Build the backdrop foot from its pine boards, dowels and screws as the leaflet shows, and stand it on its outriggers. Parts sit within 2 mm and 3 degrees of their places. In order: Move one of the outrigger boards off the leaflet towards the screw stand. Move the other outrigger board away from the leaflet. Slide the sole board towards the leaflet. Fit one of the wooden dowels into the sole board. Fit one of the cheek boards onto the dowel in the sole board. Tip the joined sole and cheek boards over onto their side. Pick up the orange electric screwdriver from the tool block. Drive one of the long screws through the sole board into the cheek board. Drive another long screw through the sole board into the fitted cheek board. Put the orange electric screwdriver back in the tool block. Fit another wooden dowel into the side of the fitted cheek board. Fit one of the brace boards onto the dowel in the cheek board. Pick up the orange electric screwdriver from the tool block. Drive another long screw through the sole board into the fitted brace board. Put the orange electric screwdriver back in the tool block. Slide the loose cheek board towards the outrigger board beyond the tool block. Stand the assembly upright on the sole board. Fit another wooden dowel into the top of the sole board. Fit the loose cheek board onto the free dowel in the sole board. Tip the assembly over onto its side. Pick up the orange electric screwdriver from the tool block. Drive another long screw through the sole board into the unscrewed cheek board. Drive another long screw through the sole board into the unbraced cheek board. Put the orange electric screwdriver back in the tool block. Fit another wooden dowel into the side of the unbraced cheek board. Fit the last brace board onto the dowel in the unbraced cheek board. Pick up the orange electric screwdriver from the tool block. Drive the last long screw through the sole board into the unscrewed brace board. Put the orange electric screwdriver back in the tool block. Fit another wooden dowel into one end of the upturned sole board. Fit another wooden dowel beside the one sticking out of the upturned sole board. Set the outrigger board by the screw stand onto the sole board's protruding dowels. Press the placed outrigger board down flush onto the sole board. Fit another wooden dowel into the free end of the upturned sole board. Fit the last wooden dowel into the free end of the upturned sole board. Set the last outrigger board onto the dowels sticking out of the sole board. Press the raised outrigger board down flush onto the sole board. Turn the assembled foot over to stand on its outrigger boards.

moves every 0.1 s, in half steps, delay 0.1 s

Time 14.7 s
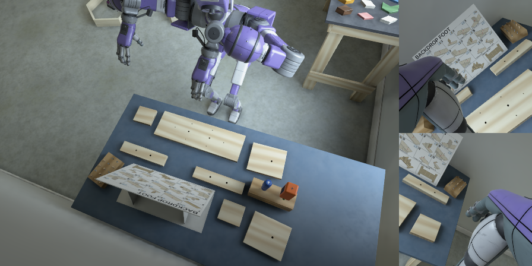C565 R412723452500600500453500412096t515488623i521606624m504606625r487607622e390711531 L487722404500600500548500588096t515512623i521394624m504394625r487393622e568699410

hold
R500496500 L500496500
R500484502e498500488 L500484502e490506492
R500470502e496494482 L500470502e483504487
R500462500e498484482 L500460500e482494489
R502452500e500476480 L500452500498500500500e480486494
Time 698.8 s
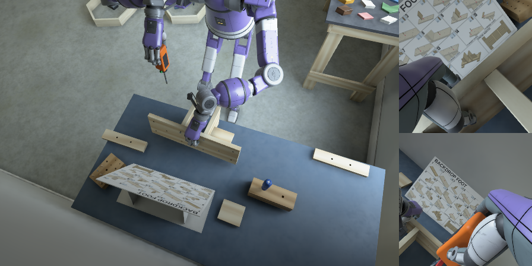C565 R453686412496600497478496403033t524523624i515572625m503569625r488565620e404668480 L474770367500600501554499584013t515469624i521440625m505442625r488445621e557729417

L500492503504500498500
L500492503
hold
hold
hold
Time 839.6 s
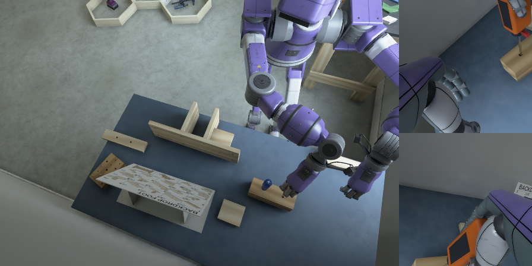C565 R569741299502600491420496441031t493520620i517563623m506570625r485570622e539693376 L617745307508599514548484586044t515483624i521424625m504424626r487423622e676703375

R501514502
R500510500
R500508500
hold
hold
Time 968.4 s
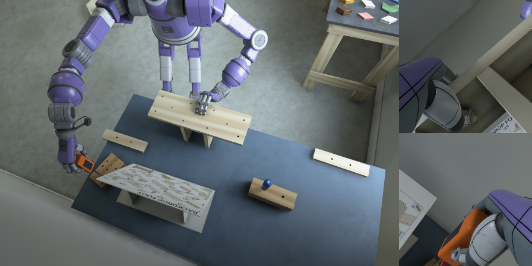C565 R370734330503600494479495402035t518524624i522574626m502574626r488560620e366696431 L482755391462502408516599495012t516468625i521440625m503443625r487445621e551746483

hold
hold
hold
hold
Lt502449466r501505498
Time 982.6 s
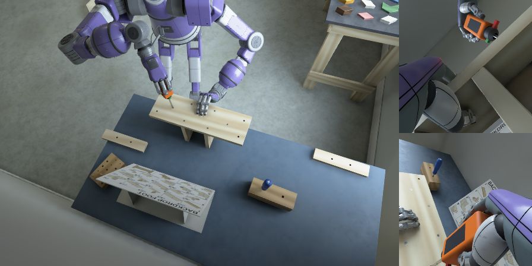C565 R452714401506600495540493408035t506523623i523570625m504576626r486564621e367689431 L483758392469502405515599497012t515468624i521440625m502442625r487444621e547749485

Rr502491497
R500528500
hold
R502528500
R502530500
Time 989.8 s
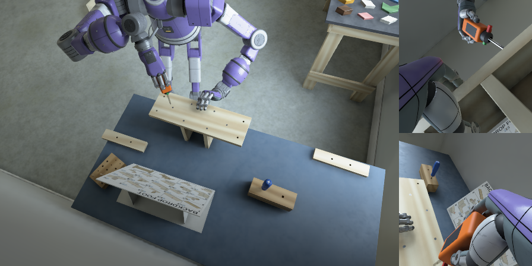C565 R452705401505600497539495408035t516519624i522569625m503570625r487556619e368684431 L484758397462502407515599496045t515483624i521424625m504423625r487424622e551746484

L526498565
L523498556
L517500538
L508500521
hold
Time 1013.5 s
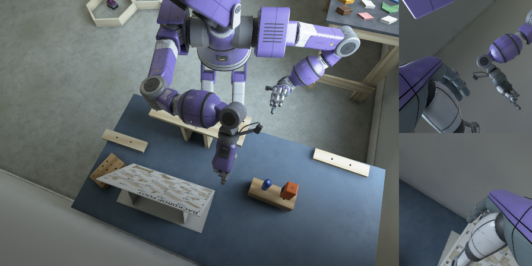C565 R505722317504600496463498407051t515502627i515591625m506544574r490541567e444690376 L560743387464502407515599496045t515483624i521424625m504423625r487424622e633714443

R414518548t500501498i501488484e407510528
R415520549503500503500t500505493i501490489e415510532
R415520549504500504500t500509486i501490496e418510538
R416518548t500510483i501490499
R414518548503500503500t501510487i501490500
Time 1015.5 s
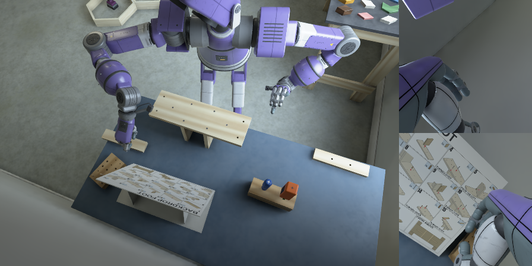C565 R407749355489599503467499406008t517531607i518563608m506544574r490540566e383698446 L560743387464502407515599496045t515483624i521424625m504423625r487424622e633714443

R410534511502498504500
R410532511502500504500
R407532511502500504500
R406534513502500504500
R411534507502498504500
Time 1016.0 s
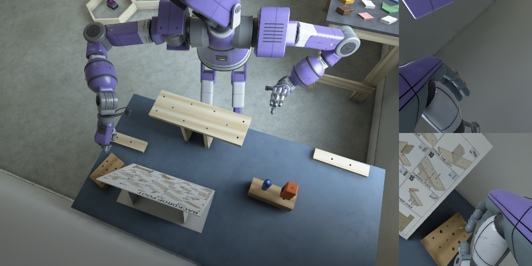C565 R383757358486599504468499405008t517531607i518563608m506544574r490540566e383697453 L560743387464502407515599496045t515483624i521424625m504423625r487424622e633714443

R419534490502498507500
R431536471502500507500
R445540448502500507500e504520438
R457542429502498507500
R461538419502498507500
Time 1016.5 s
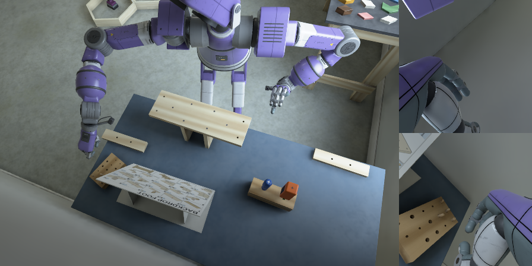C565 R362768354481598506469500405008t517531607i518563608m506544574r490540566e383700446 L560743387464502407515599496045t515483624i521424625m504423625r487424622e633714443

R464542422503498506500
R470542430500498506500
R479544444500500506500
R489544465
R497542483
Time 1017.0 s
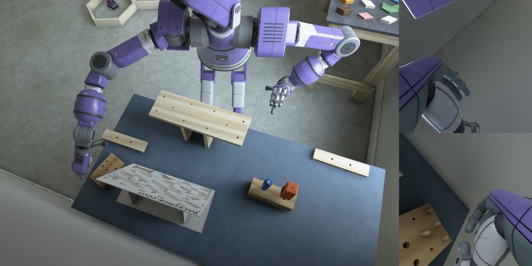C565 R352779335476597508470500405008t517531607i518563608m506544574r490540566e390709423 L560743387464502407515599496045t515483624i521424625m504423625r487424622e633714443

R500530494
R500520497
R501510499
hold
hold
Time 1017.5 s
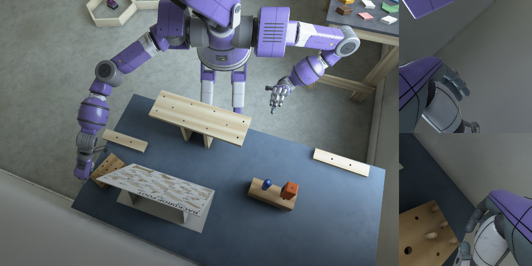C565 R352786333476597508470500405008t517531607i518563608m506544574r490540566e394713418 L560743387464502407515599496045t515483624i521424625m504423625r487424622e633714443

R500500500
R500504500
R500508500
R501516501
R500522503
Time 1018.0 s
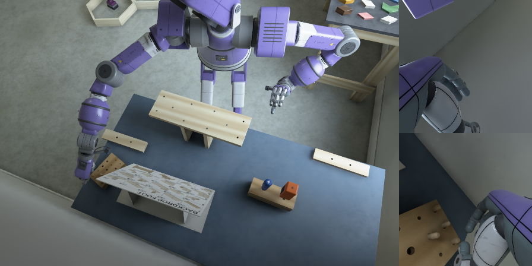C565 R352788333476597508470500405008t517531607i518563608m506544574r490540566e394714418 L560743387464502407515599496045t515483624i521424625m504423625r487424622e633714443

R499522501
R500518500
R501514501
R500508500
R500504500
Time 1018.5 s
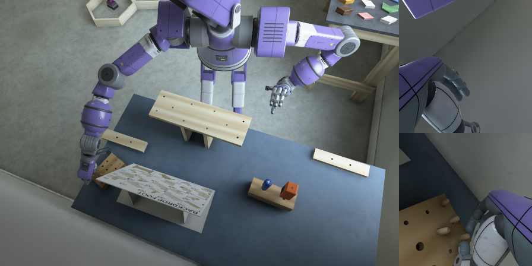C565 R352793333476597508470500405008t517531607i518563608m506544574r490540566e395717416 L560743387464502407515599496045t515483624i521424625m504423625r487424622e633714443

hold
hold
Rt500503500i500497500
Rt500505500i500495500
hold
R499500499i500495500
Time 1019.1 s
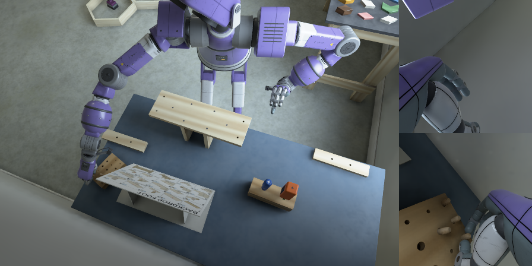C565 R352793333475597508470500405002t517534607i518559608m506544574r490540566e395717416 L560743387464502407515599496045t515483624i521424625m504423625r487424622e633714443

Rt500502500i500495500
R500500500i500495500
Rt500498500i500499500
Rt501500498i501498498m500500499r500500499
Rt501503497i501496497m500500497r500500497
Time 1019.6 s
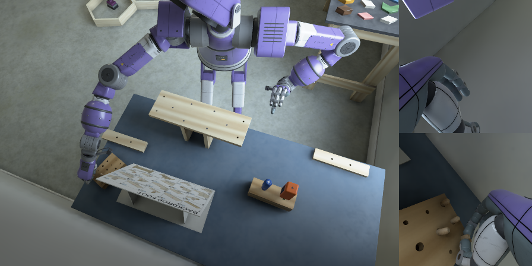C565 R352793333476597508470500405000t517535607i519556608m506544574r490540566e396717416 L560743387464502407515599496045t515483624i521424625m504423625r487424622e633714443

Rt501505497i501495497
Rm500500497r500500497
Rt500505498i501494498m500500497r500500497
Rm500500497r500500497
Rt500505498m500500497r500500497
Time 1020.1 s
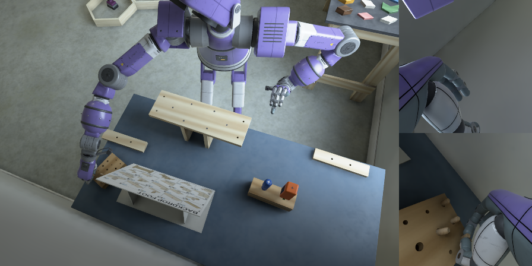C565 R352793333475597508470500405000t518536605i519554608m506544570r490540562e396717416 L560743387464502407515599496045t515483624i521424625m504423625r487424622e633714443

Rt501506498i501494497m500500497r500500497
Rm500500497
Rm500500497r500501498
hold
R500498500m500501498r500501498
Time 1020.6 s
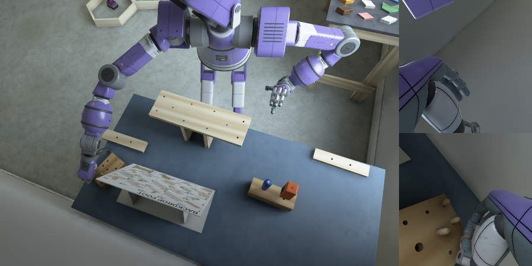C565 R352793333475597508470500405000t517536606i519554608m506544565r490541558e396717416 L560743387464502407515599496045t515483624i521424625m504423625r487424622e633714443

R500496500
R500492500e496488499
R500488500m500500499r499502499
R500482500
R500476500
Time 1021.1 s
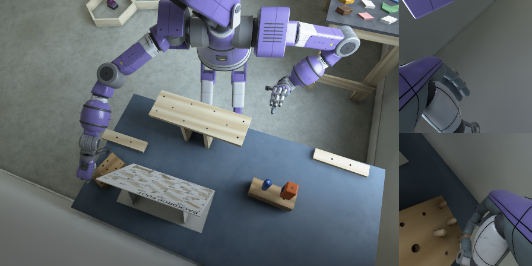C565 R352790333475597508470500405000t517536606i519554608m506545563r490543556e394714417 L560743387464502407515599496045t515483624i521424625m504423625r487424622e633714443

R500468500
R500462500
R500464500
R500472500
R500484500
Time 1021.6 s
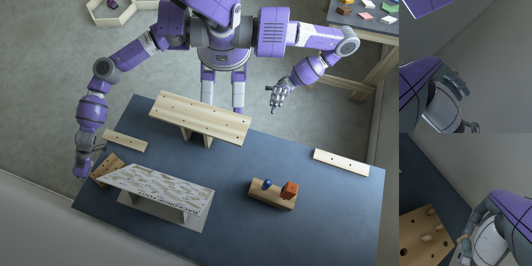C565 R351781333475597508470500405000t517536606i519554608m506545563r489543555e392710420 L560743387464502407515599496045t515483624i521424625m504423625r487424622e633714443

R500494500
R500498500
hold
hold
R501486501500498500500
R504466501500496500500
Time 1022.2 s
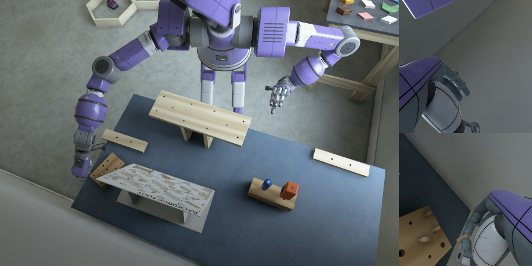C565 R352780333475597508470500405000t517536606i519554608m506545563r489543555e392710420 L560743387464502407515599496045t515483624i521424625m504423625r487424622e633714443

R507438501500492500500
R510418501501490499500
R510406501501490499500
R511402503500490497500
R511402503500490497500
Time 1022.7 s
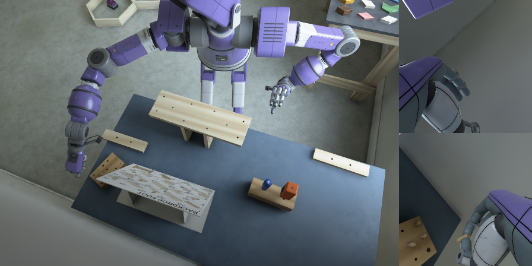C565 R354762333475597506477500403000t517536606i519554608m506545563r489543555e388703425 L560743387464502407515599496045t515483624i521424625m504423625r487424622e633714443

R513404501500490500500e495466514
R521414504500488500500
R536428506500486497500
R557458510500484497500
R580480512500482497500
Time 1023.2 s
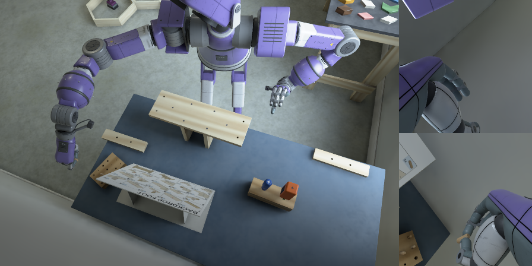C565 R361737335476597502490500401000t517536606i519554608m506545563r489543555e386695431 L560743387464502407515599496045t515483624i521424625m504423625r487424622e633715443

R594494514500480497500
R598498516500480497500
R599500514501478496500
R599502514501478496500
R598502516501480496500
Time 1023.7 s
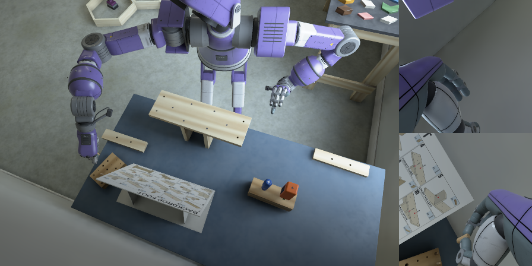C565 R384735338478597498507500400000t517536606i519554608m506545563r489543555e385696436 L560743387464502407515599496045t515483624i521424625m504423625r487424622e633714443

R598502516500480497500e499494501
R599500514500478497500
R599500514500478497500
R599500514501478496500
R599500514501478496500
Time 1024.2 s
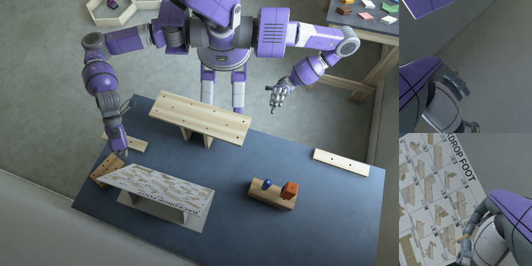C565 R415735342481598493529499404000t517536606i519554608m506545563r489543555e385695435 L560743387464502407515599496045t515483624i521424625m504423625r487424622e633714443

R597500514500480497500
R600502517500480497500
R598500516500480497500e510496466
R599500514500480497500t501505499i501494496e513492460
R598500513500482497500
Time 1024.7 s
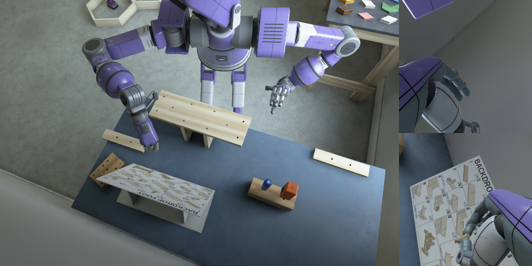C565 R440735346484598490546498411000t517536606i519554608m506545563r489543555e387695428 L560743387464502407515599496045t515483624i521424625m504423625r487424622e633714443

R601502516500482497500
R598500516500482497500
R597500514500482497500
R597500514500484497500
R601500516500482497500e541500437
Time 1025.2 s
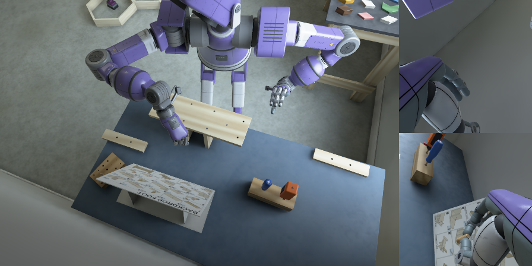C565 R470735350488598487561497421000t518536607i519554608m506545563r489543555e396696410 L560743387464502407515599496045t515483624i521424625m504423625r487424622e633714443

R597500514500482497500e548494438
R599500514500482497500e555496436
R597500514500484497500
R600500517500484497500
R597500514500482497500
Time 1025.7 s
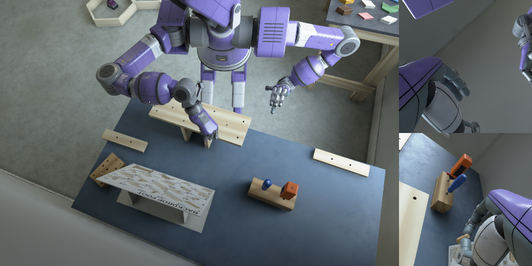C565 R495735354492599486572496431000t518536607i519554608m506545563r489543555e408695395 L560743387464502407515599496045t515483624i521424625m504423625r487424622e633714443

R594506514500480497500
R584522513498478496500e556512465
R570538511498476496500
R545550507500478497500
R524556504499484499500
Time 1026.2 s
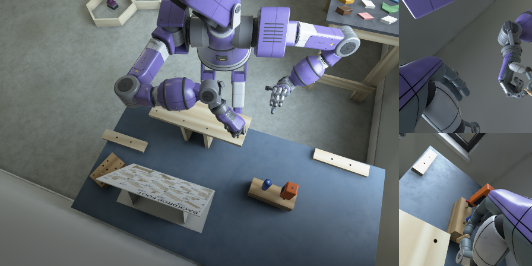C565 R521741358498599484585494449000t518536607i519554608m506545563r489543555e426701383 L560743387464502407515599496045t515483624i521424625m504423625r487424622e633714443

R510552501499492499500
R503540500
R500524500
R499514501
hold
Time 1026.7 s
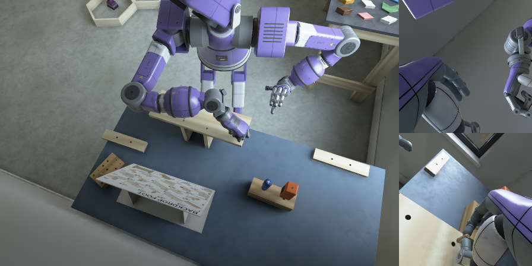C565 R523752358499599484588493453000t518536607i519554608m506545563r489543555e426707384 L560743387464502407515599496045t515483624i521424625m504423625r487424622e633714443

hold
hold
R500502500
R499504499500498503500t502506497
R500506497
R501508499500500503500
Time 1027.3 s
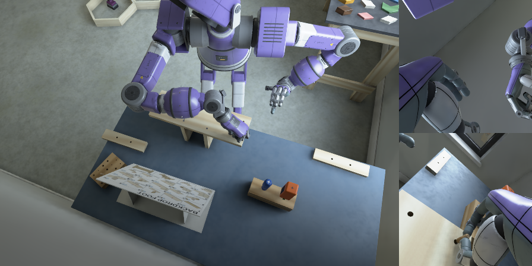C565 R522753358498599484589494454000t518536606i519554608m506545563r489543555e427707383 L560743387464502407515599496045t515483624i521424625m504423625r487424622e633714443

R501508501500500503500
R500508500
R499508499
R500508500
R500506500
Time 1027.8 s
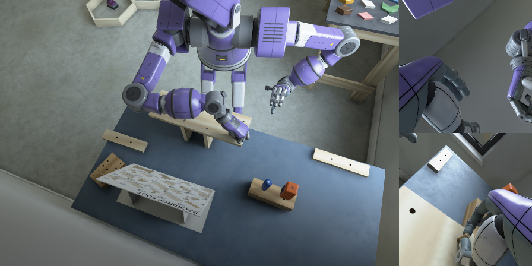C565 R522755358497599484589495454000t518536606i519554607m506545563r489543555e427708383 L560743387464502407515599496045t515483624i521424625m504423625r487424622e633714443

R500506500
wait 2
Rt500504499i500496498
R500502500t500501499i500498499
R500500500t500499500i500501500
Rt500499500i500501500
R500498500t500498500i500502500
R500496500t500497501i500502500
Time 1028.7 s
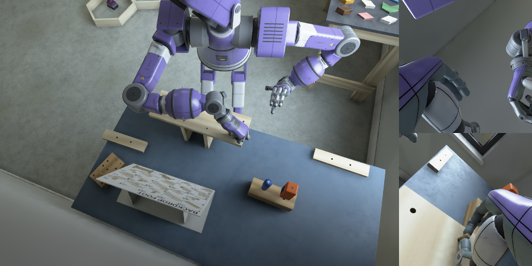C565 R522755358497599484589495454001t518534606i519555607m506545563r489543555e427708383 L560743387464502407515599496045t515483624i521424625m504423625r487424622e633714443

R500484500t500494501i499508500m500500502r500499502
R500472500t500493501i499509500m500499506r500499505e501476496
R500462500t500497499
R500456500m500500506r500499505
R500464500m500500506r501499505
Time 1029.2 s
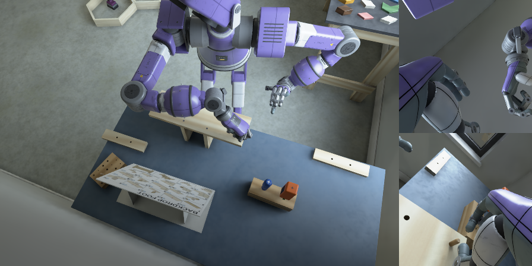C565 R522747358497599484589495454011t518528606i518565607m506544569r489542561e427703383 L560743387464502407515599496045t515483624i521424625m504423625r487424622e633714443

R500478500r501499504
R500488500t499500500r500499503
Rm500500501r500499502
hold
hold
hold
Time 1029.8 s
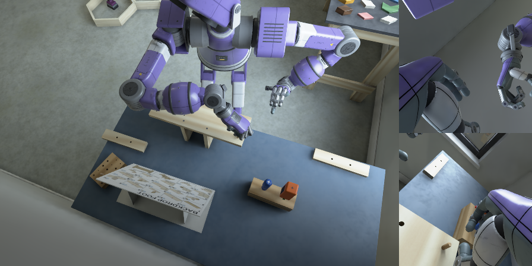C565 R522744358497599484589495454011t517528606i518565607m506543574r490540566e427701382 L560743387464502407515599496045t515483624i521424625m504423625r487424622e633714443

hold
R500502500
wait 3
R487494499501502501500
R470486497501504501500t500503499i500497499m500500499r500500499
R446476496499508501500t501502500i500498500m500500501r500500501
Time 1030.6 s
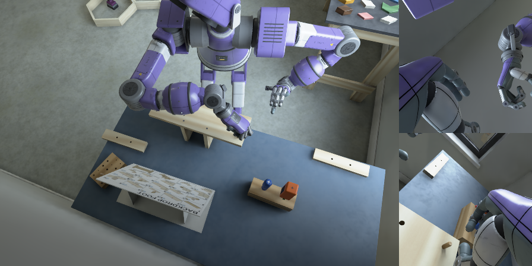C565 R520743358496599484588496453011t517528606i518565607m506543574r490540566e425700384 L560743387464502407515599496045t515483624i521424625m504423625r487424622e633714443

R425466495499512501500t500501500i500499500r500500501
R412460494500512500500t500503500i500497499m500500499r500500499e432470546
R409458494501512501500t500500501i500499500m499500500r500500499
R409458494500514503500t500502500i500497500m500500499r500500499
R411460493500514503500t500499501i500501501m500500501r500500501
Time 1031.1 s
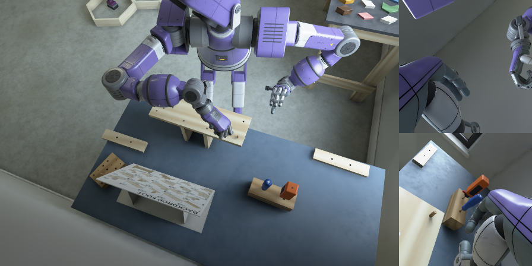C565 R498733356494599484583496444006t517531606i518562607m506543573r490540565e407694396 L560743387464502407515599496045t515483624i521424625m504423625r487424622e633714443

R412460494501512501500
R409458494501512501500
R409458494500514503500e455480562
R411460493500514503500e463480559
R409460491500514503500
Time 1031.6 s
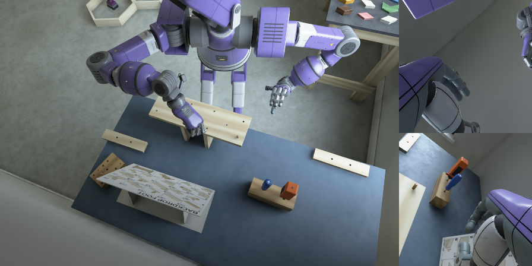C565 R474722355490598485575497434007t517531607i518563608m506543574r490540566e394689413 L560743387464502407515599496045t515483624i521424625m504423625r487424622e633714443

R408462493500514503500
R406472491500514503500
R405482487500516503500
R403492483500518503500
R402498481500518503500
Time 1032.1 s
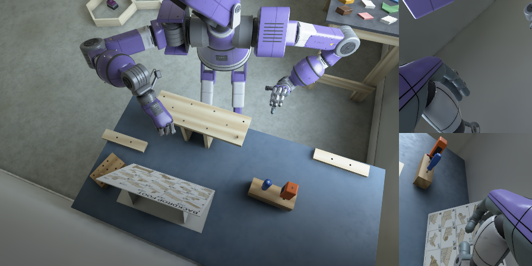C565 R448714352487598487565498424007t517531607i518563608m506543574r490540566e387689428 L560743387464502407515599496045t515483624i521424625m504423625r487424622e633714443

R402500481500516503500
R400500483499518501500
R403502483499518501500
R403500483500518503500
R402500481500518503500e496496516
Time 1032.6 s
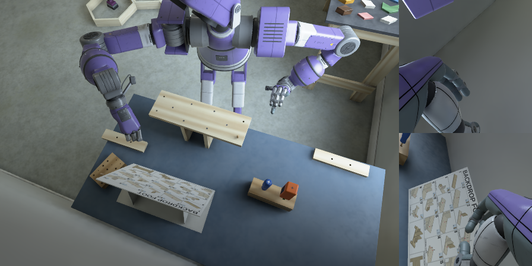C565 R420714347484598489551499414007t517531607i518563608m506543574r490540566e385691436 L560743387464502407515599496045t515483624i521424625m504423625r487424622e633714443

R402500481500518503500e496494510
R402500481500518503500
R402500481500516503500
R402500481499516504500
R405502481499518504500
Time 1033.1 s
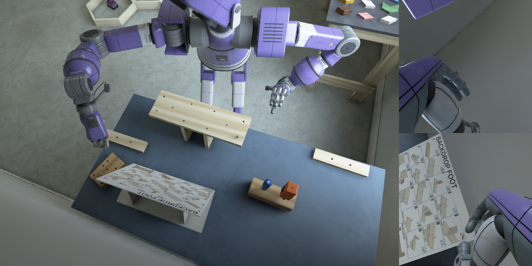C565 R395714343481598492538500407007t517531607i518563608m506543574r490540566e385691437 L560743387464502407515599496045t515483624i521424625m504423625r487424622e633714443

R412512483499518504500
R426530482500516503500
R444556483500514503500
R460578484499514501500
R470592485499514501500e499514501
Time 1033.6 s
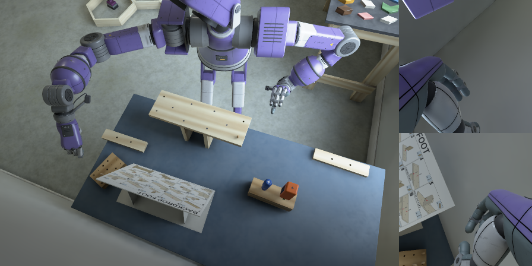C565 R373721338478597495523501403007t517531607i518563608m506543574r490540566e385693434 L560743387464502407515599496045t515483624i521424625m504423625r487424622e633714443

R474594484497512503500
R475596482497512503500
R477596484500512503500
R477598484500512503500
R476596485499512501500
